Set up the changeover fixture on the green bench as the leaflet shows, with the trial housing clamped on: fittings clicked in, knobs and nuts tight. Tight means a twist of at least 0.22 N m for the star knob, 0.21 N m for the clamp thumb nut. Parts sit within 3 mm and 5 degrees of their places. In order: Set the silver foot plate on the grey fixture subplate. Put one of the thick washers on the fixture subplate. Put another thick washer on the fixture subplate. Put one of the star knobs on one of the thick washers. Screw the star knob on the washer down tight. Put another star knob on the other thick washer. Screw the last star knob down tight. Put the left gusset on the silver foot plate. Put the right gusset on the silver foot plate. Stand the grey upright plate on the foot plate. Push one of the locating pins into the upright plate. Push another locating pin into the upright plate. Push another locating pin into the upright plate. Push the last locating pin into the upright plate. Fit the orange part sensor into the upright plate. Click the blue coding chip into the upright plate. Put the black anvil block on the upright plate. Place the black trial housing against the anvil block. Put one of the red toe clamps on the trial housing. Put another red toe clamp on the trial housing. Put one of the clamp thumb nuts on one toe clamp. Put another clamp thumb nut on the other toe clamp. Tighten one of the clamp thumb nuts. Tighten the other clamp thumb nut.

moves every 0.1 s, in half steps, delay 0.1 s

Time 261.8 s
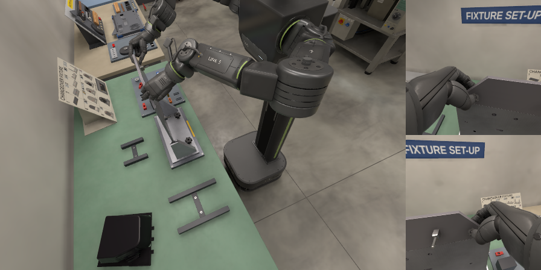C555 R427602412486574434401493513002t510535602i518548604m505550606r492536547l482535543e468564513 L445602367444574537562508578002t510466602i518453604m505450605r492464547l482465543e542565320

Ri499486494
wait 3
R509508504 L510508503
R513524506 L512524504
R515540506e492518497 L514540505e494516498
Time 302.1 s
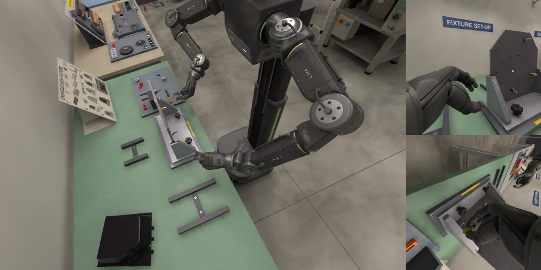C555 R454672435412546492525531408004t512530604i520547605m505546605r492536547l482535543e453616520 L483666342444561556583546532030t512482604i520439606m505439606r492466555l482467550e574596326

R515522427515470535500
R510526424515470535500e509534428
R507530421513470536500
R504532422513472536500
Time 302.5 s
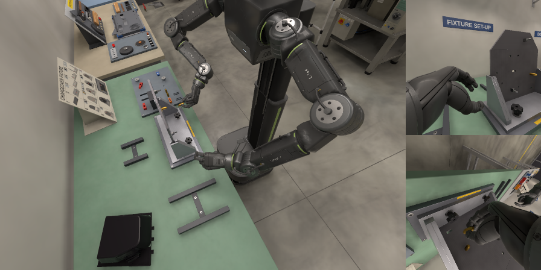C555 R456675422406528480531545416004t512530604i520547605m505546605r492536547l482535543e452621506 L482666342444561556583546532030t512482604i520439606m505439606r492466555l482467550e574596326

R500532421513472536500
R496532419513472534500
R483528427512474528500
R465520438509480521500
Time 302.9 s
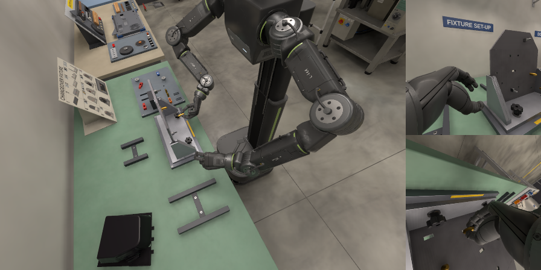C555 R456680408406510467533558425004t512530604i520547605m505546605r492536547l482535543e455626494 L483666342444561556583546532030t512482604i520439606m505439606r492466555l482467550e574596326

R452510454e497484463
R447504467
R457500482
R473498493
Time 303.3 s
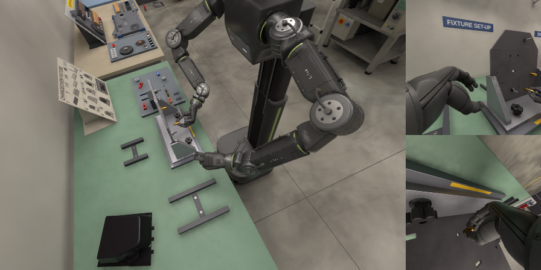C555 R450683398409503459533564431004t512530604i520547605m505546605r492536547l482535543e455625487 L482666342444561556583546532030t512482604i520439606m505439606r492466555l482467550e574596326

hold
hold
hold
hold
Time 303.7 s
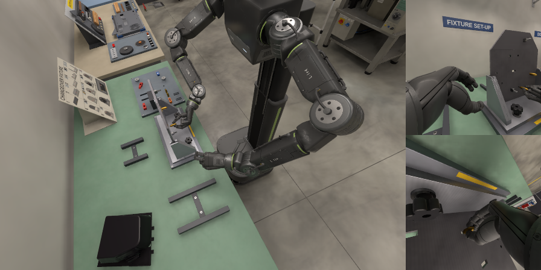C555 R446683397409503459534564431004t512530604i520547605m505546605r492536547l482535543e454623486 L483666342444561556583546532030t512482604i520439606m505439606r492466555l482467550e574596326

hold
hold
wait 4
R499502502499500504500
R497504500498500506500
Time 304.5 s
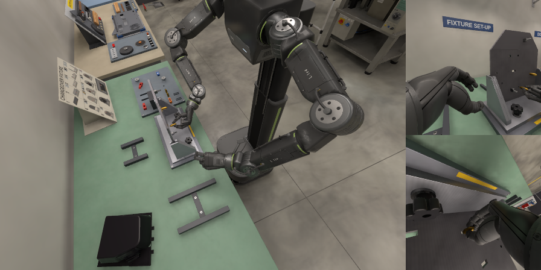C555 R446683397409503459534564431004t512530604i520547605m505546605r492536547l482535543e454623486 L482666342444561556583546532030t512482604i520439606m505439606r492466555l482467550e574596326

R496504499498500506500
R494500498
R491498499
R493498500
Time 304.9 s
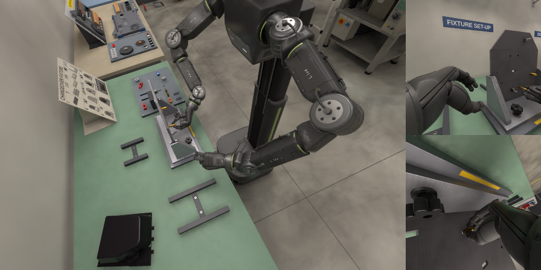C555 R445683396409500459532564430004t512530604i520547605m505546605r492536547l482535543e455624486 L482666342444561556583546532030t512482604i520439606m505439606r492466555l482467550e574596326

hold
hold
R496500502
hold
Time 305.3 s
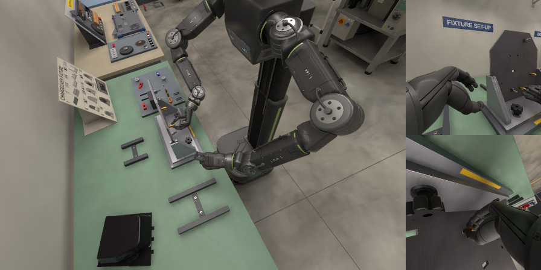C555 R445683396409500459532564430004t512530604i520547605m505546605r492536547l482535543e455624486 L483666342444561556583546532030t512482604i520439606m505439606r492466555l482467550e574596326

hold
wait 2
R493498503t502516494i498490496m499493497
R490498500t502517494i498489496m499492497
R484496498t502518493r500501500
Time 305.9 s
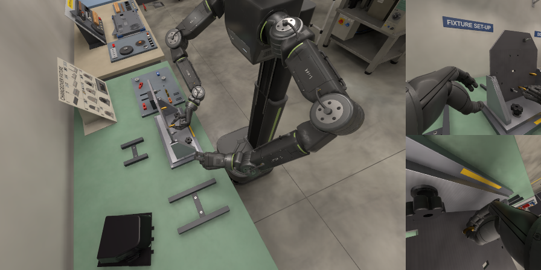C555 R444683396409500459532564430004t512530604i520546605m505546605r492536547l482535543e455624486 L483666342444561556583546532030t512482604i520439606m505439606r492466555l482467550e574596326

R479498495m500492496
R475498494
R475498494
R476498495
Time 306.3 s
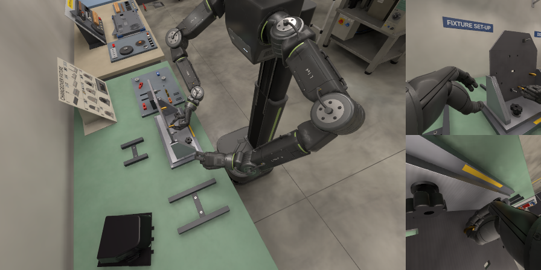C555 R443683395409500459532564430002t512531603i521546605m505546605r492536547l482535543e455624485 L483666342444561556583546532030t512482604i520439606m505439606r492466555l482467550e574596326

hold
R489498502
R495498504t503516494i496489495
R501498506
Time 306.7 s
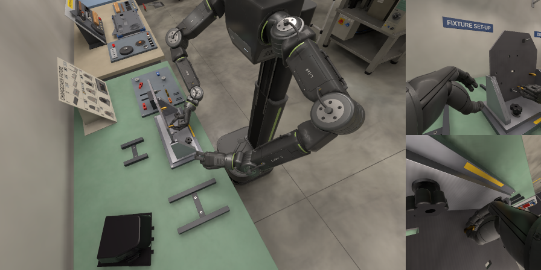C555 R443683395409500458532564430002t512531603i521546606m505546605r492536547l482535543e455624485 L483666342444561556583546531030t512482604i520439606m505439606r492466555l482467550e574596326

R507498507
R507498507
hold
hold
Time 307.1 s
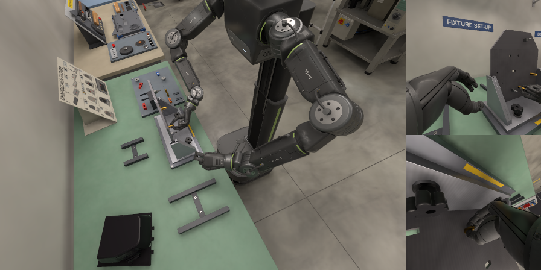C555 R443683395409500459532564430003t512531604i519547606m505547605r492536547l482535543e455624486 L482666342445561556583546532030t512482604i520439606m505439606r492466555l482467550e574596326

hold
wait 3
Rt501508498i499493498m500495498
Rt500500499i500499500m500499500
Rt500499500i500501500m500501500
